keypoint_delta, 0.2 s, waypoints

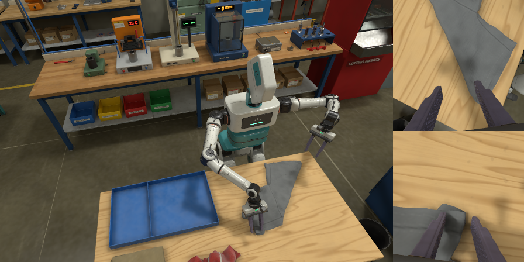R 280 1364 573, 11 90 -41, -97 1 -24, 47. L 670 1184 972, -24 94 -24, -69 0 72, 60. Base. Camera 1386, -3 70 71, 100 4 0

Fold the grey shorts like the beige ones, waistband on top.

R500502501500501500500500500 L500500500 B500500500
